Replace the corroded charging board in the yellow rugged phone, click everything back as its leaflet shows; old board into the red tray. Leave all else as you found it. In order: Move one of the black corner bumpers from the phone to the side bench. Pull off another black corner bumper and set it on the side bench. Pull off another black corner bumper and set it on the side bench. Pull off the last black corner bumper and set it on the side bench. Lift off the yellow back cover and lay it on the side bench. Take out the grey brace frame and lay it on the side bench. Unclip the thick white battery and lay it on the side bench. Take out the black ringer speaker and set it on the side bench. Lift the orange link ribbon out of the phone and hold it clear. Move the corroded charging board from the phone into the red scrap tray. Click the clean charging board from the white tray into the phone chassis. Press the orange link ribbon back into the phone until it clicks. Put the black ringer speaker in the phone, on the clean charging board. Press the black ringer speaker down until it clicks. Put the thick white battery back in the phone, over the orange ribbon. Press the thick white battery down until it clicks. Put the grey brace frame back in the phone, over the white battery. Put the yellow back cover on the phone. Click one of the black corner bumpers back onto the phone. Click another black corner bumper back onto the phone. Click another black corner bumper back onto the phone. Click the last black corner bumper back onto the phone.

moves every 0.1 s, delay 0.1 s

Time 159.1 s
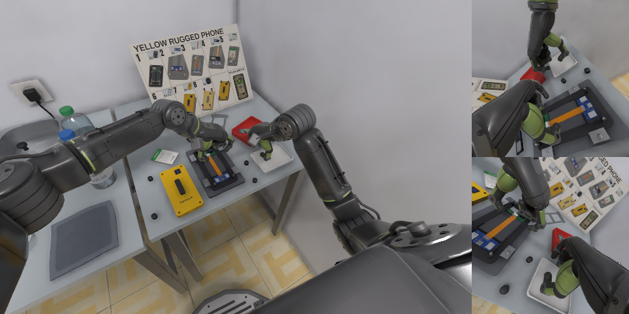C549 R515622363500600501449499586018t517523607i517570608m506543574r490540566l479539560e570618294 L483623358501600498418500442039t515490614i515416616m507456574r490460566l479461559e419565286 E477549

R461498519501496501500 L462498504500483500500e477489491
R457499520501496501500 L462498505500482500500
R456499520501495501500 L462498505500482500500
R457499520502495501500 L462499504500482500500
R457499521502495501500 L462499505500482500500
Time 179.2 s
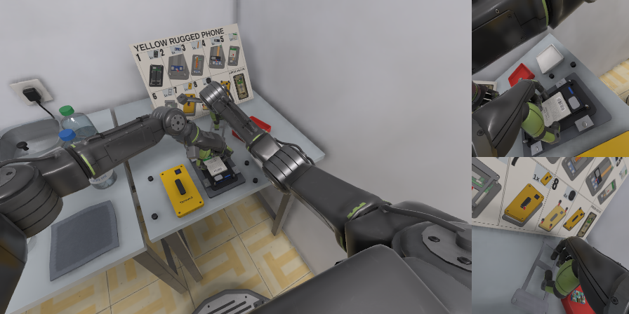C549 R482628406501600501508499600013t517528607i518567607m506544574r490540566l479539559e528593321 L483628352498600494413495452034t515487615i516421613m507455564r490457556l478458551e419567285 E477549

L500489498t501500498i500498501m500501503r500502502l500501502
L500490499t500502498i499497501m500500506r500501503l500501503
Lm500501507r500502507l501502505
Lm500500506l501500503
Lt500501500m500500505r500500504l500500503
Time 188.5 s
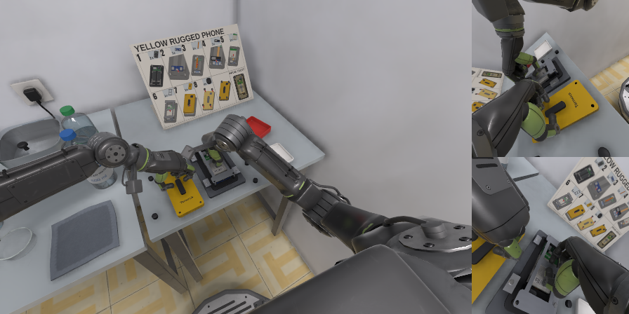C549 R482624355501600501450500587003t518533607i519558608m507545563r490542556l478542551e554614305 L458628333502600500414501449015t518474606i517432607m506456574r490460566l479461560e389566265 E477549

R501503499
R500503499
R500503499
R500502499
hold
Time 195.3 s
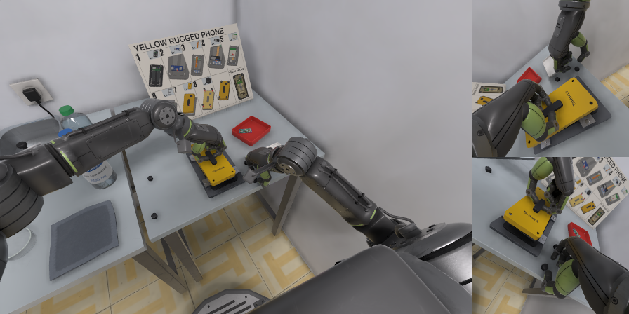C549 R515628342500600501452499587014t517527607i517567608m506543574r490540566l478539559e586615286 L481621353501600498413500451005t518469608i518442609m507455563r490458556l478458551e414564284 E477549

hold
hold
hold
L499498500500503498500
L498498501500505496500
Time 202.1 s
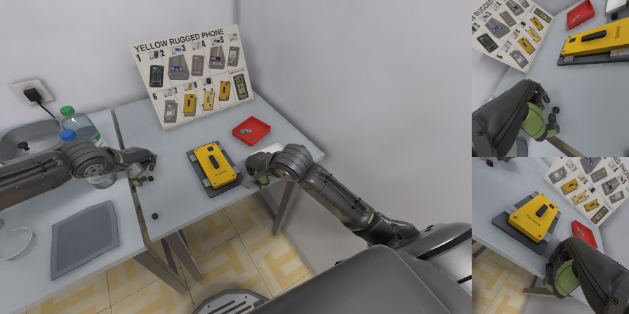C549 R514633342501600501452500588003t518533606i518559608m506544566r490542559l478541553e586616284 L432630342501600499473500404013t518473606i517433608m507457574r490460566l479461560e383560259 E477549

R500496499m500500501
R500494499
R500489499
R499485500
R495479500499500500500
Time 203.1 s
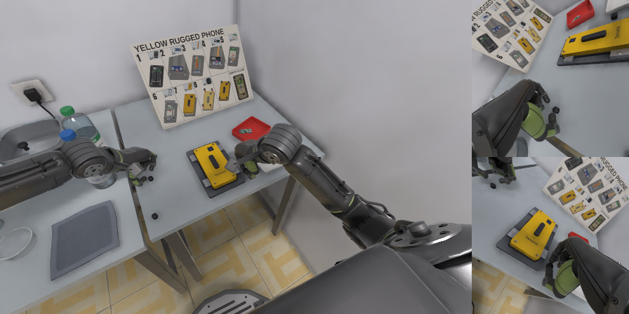C549 R503620342502600498452503587003t518533606i519558608m506544567r490542559l478540554e572615297 L432630342501600499473500404013t518473606i517433608m507457574r490460566l479461560e383560259 E477549

R481502500
R487503500
R494502499
hold
R500499499
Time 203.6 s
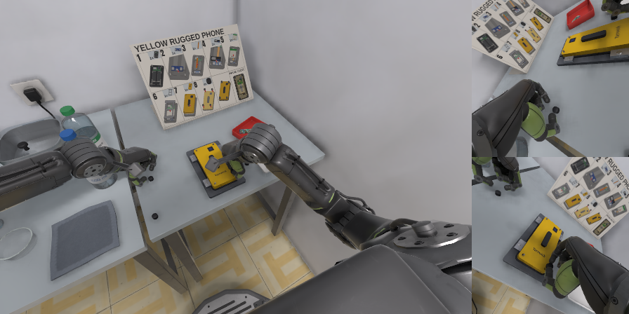C549 R497622342503600497452503587003t518533606i519558608m506544567r490542559l478540554e567616299 L432630342501600499473500404013t518473606i517433608m507457574r490460566l479461560e383560259 E477549

hold
hold
R501500500500499500500
R502502500
R503503499
R502503499
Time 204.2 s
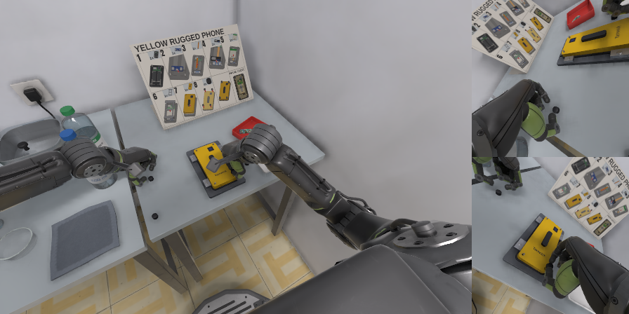C549 R498622342502600497451503587003t518533606i519558608m506544567r490542559l478540554e567616299 L432630342501600499473500404013t518473606i517433608m507457574r490460566l479461560e383560259 E477549

R500502499
R500503499
R500503499
R501503499
R501504499
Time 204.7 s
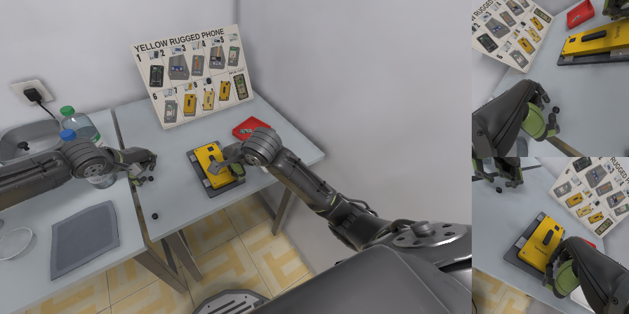C549 R498624342502600497451503587003t518533606i519558608m506544567r490542559l478540554e568617298 L432630342501600499473500404013t518473606i517433608m507457574r490460566l479461560e383560259 E477549

R501504500
R500502500
hold
Rt499502499i501495497m500500499l501501499
Rm500501498r500500499
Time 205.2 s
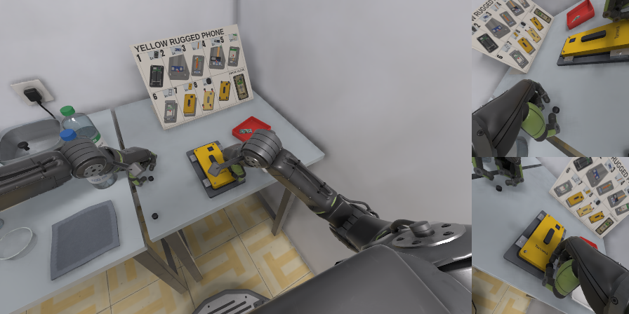C549 R498626343502600498451503587003t518533606i519559608m506544567r490542559l478540554e569617297 L432630342501600499473500404013t518473606i517433608m507457574r490460566l479461560e383560259 E477549

R500501499t499505498i501492496
R500502499t500510495i502488492
R501504500t502516491i504482488l500500499
R501505500t502517491m500500499r500501498
R501506499m500500498l500501499
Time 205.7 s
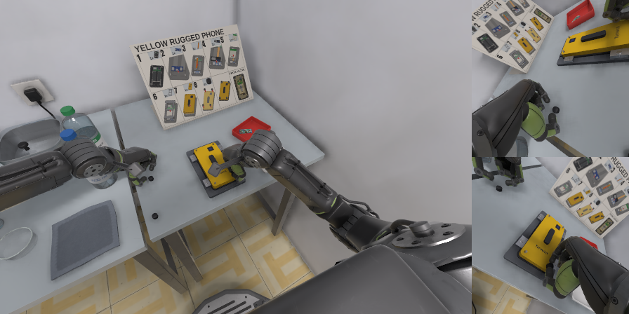C549 R498626343502600498451503587003t517533606i518559608m506545565r490542558l478541553e569617297 L432630343501600499473500404013t518473606i517433608m507457574r490460566l479461560e383560260 E477549

R501508499l500501499
R501509500
R501509500
hold
hold
R501510500
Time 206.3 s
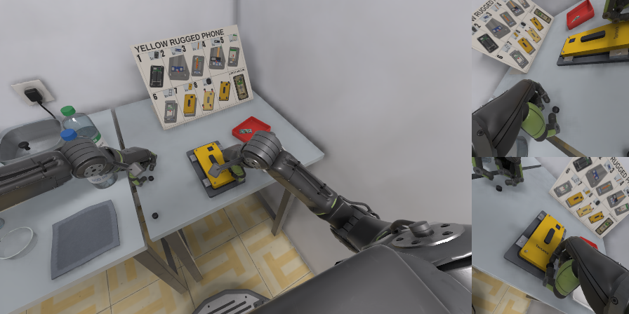C549 R498626343501600499451502587003t517533605i518559608m507545563r490543556l478542551e569617297 L432630343501600499473500404013t518473606i517433608m507457574r490460566l479461560e383560260 E477549

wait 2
R501507500498500499500
R501503500
R501501500
R501499499
R501498499
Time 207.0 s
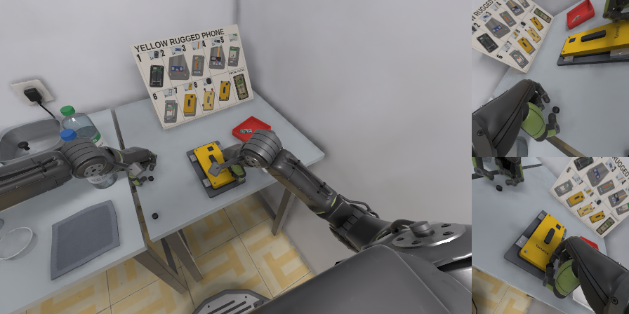C549 R498626343502600497451504587003t517533606i518559608m507545563r490543556l478542551e569617297 L432630343501600499473500404013t518473606i517433608m507457574r490460566l479461560e383560259 E477549

R501497499
R500496499t502513493i503485491m500500499r500501499l500500499
R500496499t501508496i502490494m500501499
Rt501507496i502491495
Rt501509494i502490493
Rt501511493i502488492l501500500
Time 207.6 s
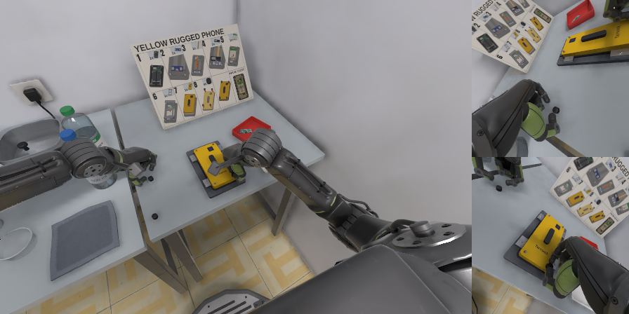C549 R498625342502600497451504587003t517533607i519558609m506546562r490544556l477542551e569617297 L432630342501600499473500404013t518473606i517433608m507457574r490460566l479461560e383560259 E477549

Rt501513492i502486491
Rt501511495i502489493 L500500499
Rt500504498i501496498l499500500 L501507499
R500499499t500499500i500501500 L502514499
Rt500496500i500504500 L502515499
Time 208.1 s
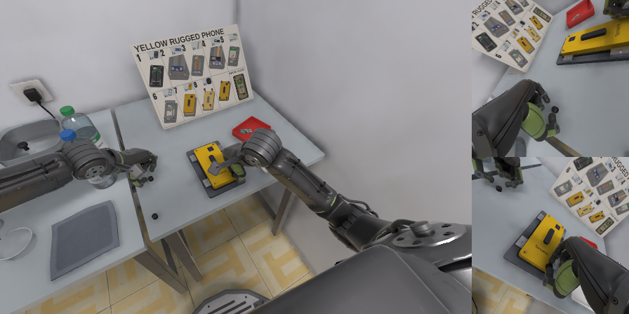C549 R498625342502600497451504587004t517533607i518558609m506546562r490544556l477542550e569617297 L432632342501600499473499404013t518473606i517433608m507457574r490460566l479461560e383561259 E477549

Rt500494500i500506500 L501513499500501500500
Ri499508500m500499505r500498503l501500503 L500507499
Ri499505499m500499506r500496505l501499503
R500499500m500498508r500498504l501498504
R500498500t500501499m500499507r500498504l501498506
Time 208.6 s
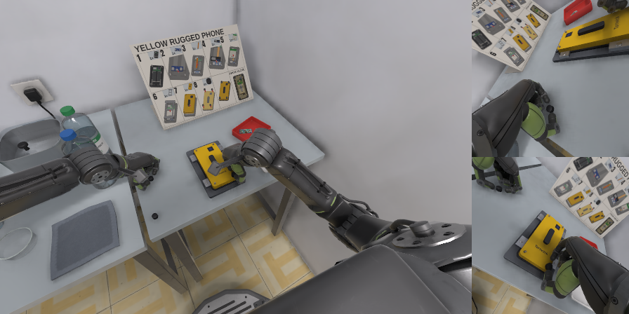C549 R498625343502600497451504587013t517527607i518566608m506545567r490541559l477541553e569617297 L432636343502600500472500404013t518473606i517433607m507457574r490460566l479461560e384564260 E477549

R500495499r500500506
R500493499m500500503
R500491499m500500502 Lt499501501
R500491499l501500501
R500491500 Li499499502
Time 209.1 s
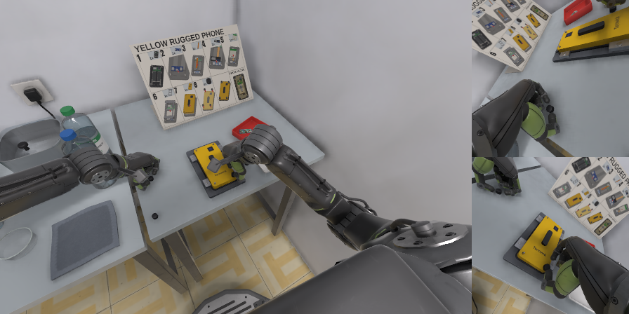C549 R498622343502600497451504587012t517528606i518566608m506543574r490540565l478540559e568616299 L432636343502600499472500404013t517473606i517433607m507457574r490460566l479461560e384564260 E477549

R500492500
R500494499
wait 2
Lt500501501i500498502
R501500501t500499501i500501500 Lt500496500i500504501
R504500507 L500499497t500495500
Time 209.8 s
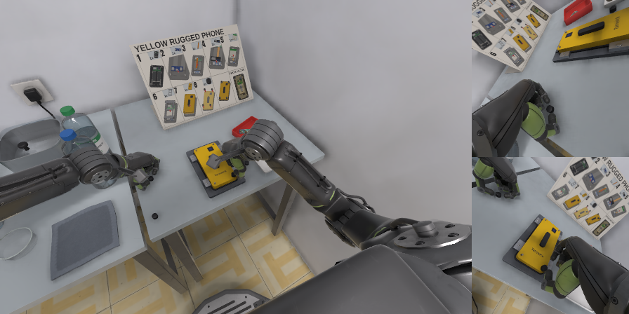C549 R498620343502600497451504587012t517528606i518566608m506543574r490541566l479540559e567615300 L433636343502600500472500404013t517473606i517434607m507457574r490460566l479461560e384564260 E477549

R508501515501500501500t500499500 L500495497i500505500
R512502524502500501500 L500494498i501505500
R516503529502501501500 Lt501498500i501505500
R517507530502501501500 Li501505500
R515511528 Lt500497500i500505500
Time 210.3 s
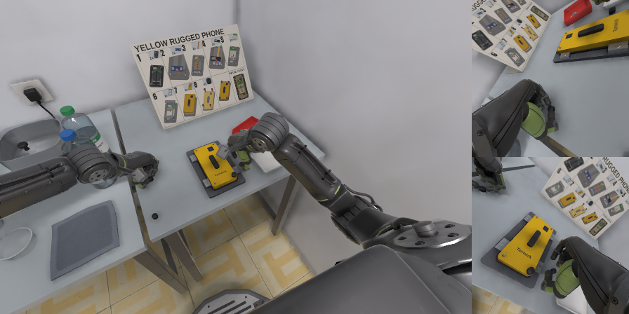C549 R502621352501600498451502587013t517527606i517567608m506543574r490541566l479540559e571614301 L433635342502600499472499404004t517468606i518440608m507457574r490460566l479461560e384563259 E477549

R510515518502500500500 Lt500500499i500502499
R505515509 Lt500498498i500503497m500500498r500499498l500499498
R502509502 Li501503497m500500497r500500497l500500497
Lt500495498i501504498m500500497
Li501506498m500500497r500500497l500500498
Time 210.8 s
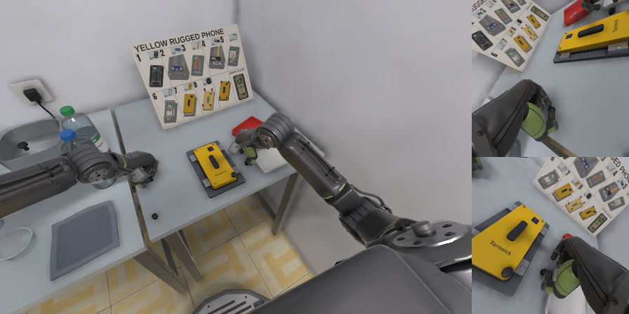C549 R507628361501600500451500587013t517527606i517567608m506543574r490541566l479540559e574613299 L433635342501600499472499404003t518467606i518442608m507457572r490460564l479461558e384563259 E477549

Lt500497499i501505499m500500497r500500497l501499498
L500500499t500498499i501504498m500500497l501499498
Lm500500497r500499498l500499498
Lt500497498i501505497m500499498r500499498l500499498
Lt500496498m500499498
Lt500495498i501506497m500499498r500499498l500499498
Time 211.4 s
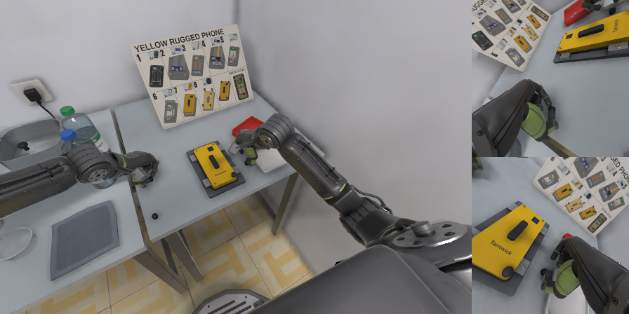C549 R507628361501600501452500587013t517527606i517567608m506543574r490541566l479540559e574613299 L432634342502600499472500404003t518467606i519442608m507456566r490459560l479459554e384563259 E477549

Li501507497m500500497r499499498
Lt500494497m500500498l500499498
L500499499i501507496m500500498r500499498
L500498499
L500496499t500495497
R500499499 L501493499t499497498i500505497
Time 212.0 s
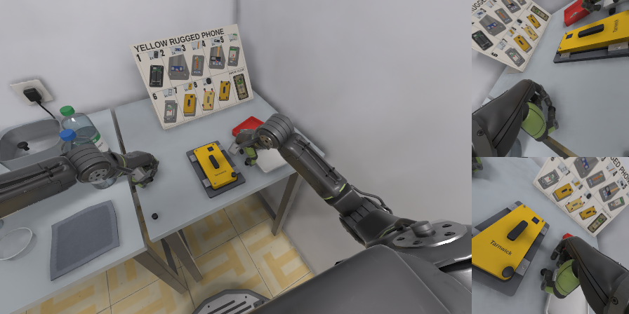C549 R507628361501600501452500587013t517527606i517567608m506543574r490541566l479540559e574613299 L432634342502600499472499404003t518467607i519442608m507455563r490458556l478458551e384562259 E477549

L501488499t499498499i500504498m500500502r499500501l500501501e500491502
L502484501m500500503r499500502
L507479504l501501502
L514477509499500500500m500500502
L523482516498499501500
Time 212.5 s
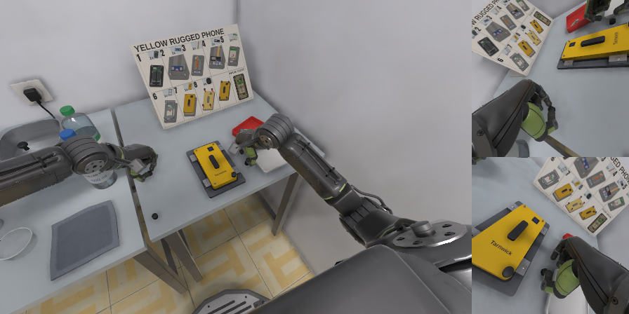C549 R507628361501600501452500587013t517527606i517567608m506543574r490541566l479540559e574613299 L435627343502600499472499404003t517467607i518442608m507455566r490458558l478459553e384558260 E477549

L532489522497500501500
L537495525497500501500r500501501
L538497527498500501500e537499533
L537499525498500501500t500497498e538500529
L534498524498500501500i501505498e538502525
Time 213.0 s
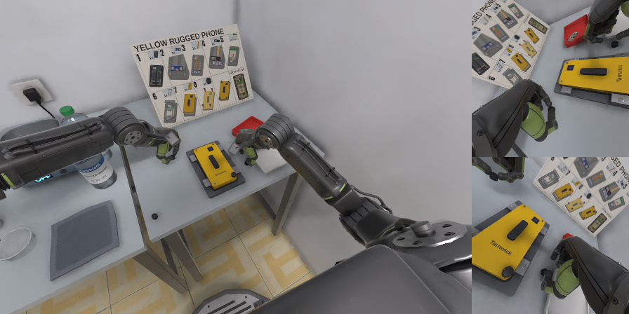C549 R507628361501600501452500587013t517527606i517567608m506543574r490541566l479540559e574613299 L452623356500600493472494404003t517467607i518442608m507456566r490458559l479459553e398556275 E477549

L529499520t500496497i501506497m500500499r500499499l500500499e533503519
L524500516499500500500t500497498i501505497m500500498r500499498e530503516
L517500512
L511501508t500498499i501504498m499500500
R499499499 L505501503m500500501r500500501l500500501
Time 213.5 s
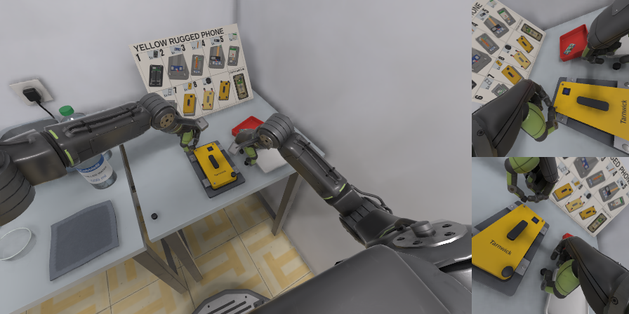C549 R507628361501600501452500587013t517527606i517567608m506543574r490541566l479540559e574613299 L465623366499600490472490404003t518467607i518442608m507456565r490458558l478459552e415557285 E477549

Lm500500502
hold
hold
hold
L499500499500499501500
L498501499
